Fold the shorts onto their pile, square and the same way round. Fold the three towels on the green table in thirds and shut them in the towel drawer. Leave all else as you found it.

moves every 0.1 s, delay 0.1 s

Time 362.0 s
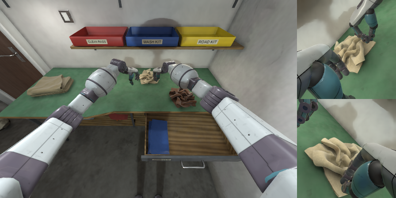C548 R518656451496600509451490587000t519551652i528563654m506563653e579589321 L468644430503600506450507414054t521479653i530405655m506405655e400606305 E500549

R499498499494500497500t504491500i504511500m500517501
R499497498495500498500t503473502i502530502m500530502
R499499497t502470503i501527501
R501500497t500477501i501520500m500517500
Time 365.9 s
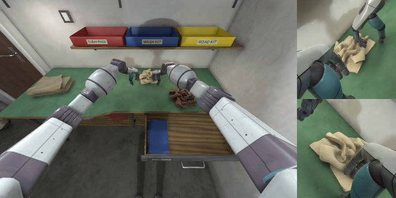C548 R518661448498600503452497588051t521523653i530593655m506594654e576590321 L467644430503600506450507414054t521479653i530405655m506405655e400606305 E500549

R499503503t500510500i500489500m500490500
R499503503t500511500i500493500m500489500
R499503502i500494500m500494500
R499503501500500499500t500502501i500496500m500494500
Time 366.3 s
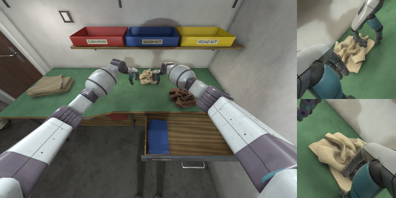C548 R517661449498600503452497588034t521531653i530585655m506586655e574589322 L468644430503600506450507414054t521479653i530405655m506405655e400606305 E500549

R499504501t500497500i500499500m500498499
R499504502500500500500t501509498i500491498m500494498
R499504502t502521494i500485496m500490497
Rt502522494i500485496
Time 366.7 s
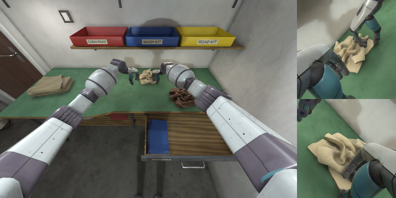C548 R517661451499600504452496588027t521534653i530581655m506582654e572589323 L468644430503600506450507414054t521479653i530405655m506405655e400606305 E500549

R500504500t501512496i500490497
R501503500t500500501i500497500
Rt500496502i500500501m500499500
Rt499494503i500501501m500500501
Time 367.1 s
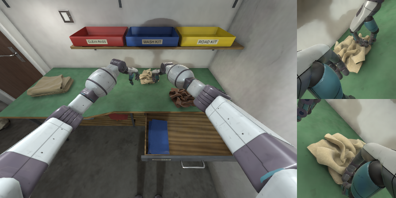C548 R516661451498600504452496588002t523551649i530571652m506575653e571589323 L468644430503600506450507414054t521479653i530405655m506405655e400606305 E500549

Rt499494502m500499501
Rt499495502
Rt500496501i500502501
hold
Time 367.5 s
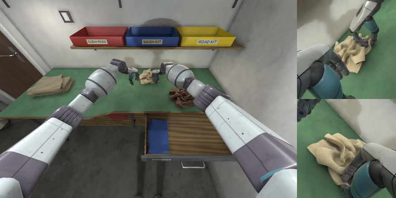C548 R516661451499600504452496588010t522543652i530571653m506575654e571589323 L468644430503600506450507414054t521479653i530405655m506405655e400606305 E500549

hold
Rt500498501
Ri500503501m500499501
hold
R501504499500500500500
Ri500502501
R502504499501500501500
hold
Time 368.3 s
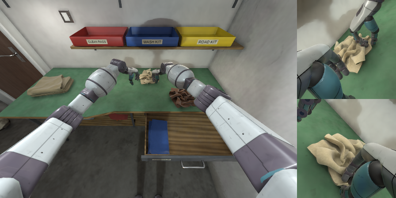C548 R516661451499600504452496587011t522542653i530572654m505575655e572589323 L468644430503600506450507414054t521479653i530405655m506405655e400606305 E500549

R501504499501500501500m500499500
R501504500
R501504500500501501500
R501504500501501501500
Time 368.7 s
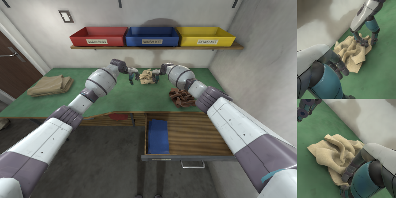C548 R516661451497600506451493587011t522542653i530572654m505575655e574590322 L468644430503600506450507414054t521479653i530405655m506405655e400606305 E500549

R501504499
R501504499501500501500
R501504500501500501500
R501504499501500501500
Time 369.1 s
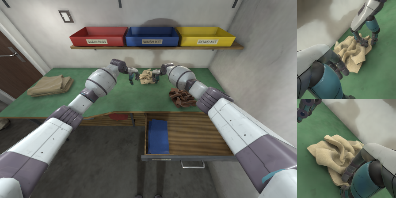C548 R516661451496600508452491587011t522542653i530573654m505575655e575591321 L468644430503600506450507414054t521479653i530405655m506405655e400606305 E500549

hold
R501503499501500501500
R501503500502500501500
hold
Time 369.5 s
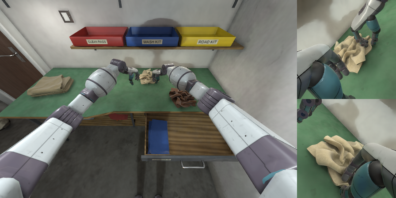C548 R516661451495599509452490587011t521542653i530573654m505574655e576592320 L468644430503600506450507414054t521479653i530405655m506405655e400606305 E500549

hold
R500503500501500501500
R500503499502500501500
Rm500499500
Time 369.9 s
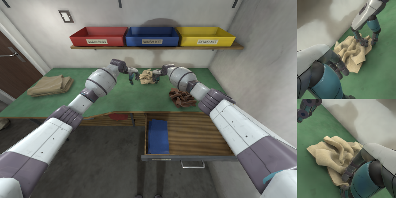C548 R517661451494599511452488587012t522542653i530573654m505574655e578593320 L468644430503600506450507414054t521479653i530405655m506405655e400606305 E500549

R501503499501500501500
R500503500501500501500
R500503500502500501500t500499500
hold
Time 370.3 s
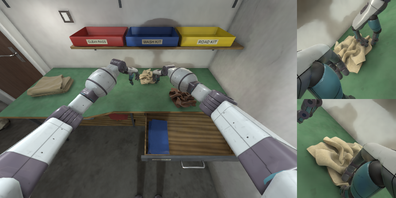C548 R516660450493599513452485587011t522542653i530573654m506573655e579593319 L468644430503600506450507414054t521479653i530405655m506405655e400606305 E500549

R501503499501500501500
R501502500501500501500
R501502500502500501500
hold
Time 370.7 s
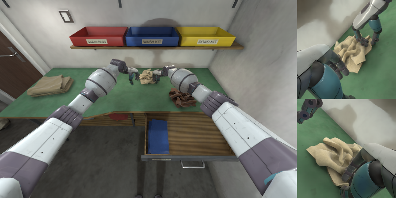C548 R517660450492599515452483586011t522541653i530573654m506573655e580594318 L467644430503600506450507414054t521479653i530405655m506405655e400606305 E500549

R500502499501500501500
R500502500501500501500
R500502500502500501500
hold
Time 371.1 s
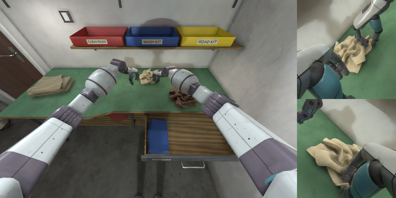C548 R517660450491598516453481586011t522542653i530573654m506573655e581595317 L467644430503600506450507414054t521479653i530405655m506405655e400606305 E500549

hold
R500502500501500501500
hold
R501502500501500501500
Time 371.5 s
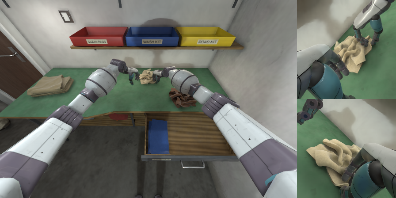C548 R516660450490598518453479586012t521541653i530573654m506573655e582596317 L468644430503600506450507414054t521479653i530405655m506405655e400606305 E500549

R500502500
hold
R500502500
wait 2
Rt500505499i500496499m500498499
Rt501516496i500490497m501495498
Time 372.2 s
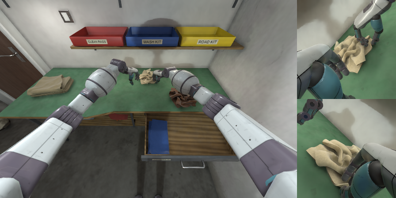C548 R517660450489598519453478585011t522541653i530573654m506573655e583596316 L467644430503600506450507414054t521479653i530405655m506405655e400606305 E500549

Rt503527491i500483494m501491496
R500501500t504528488i499482492m501490495
Rt503527488i499482493
Rt503527488m500491496
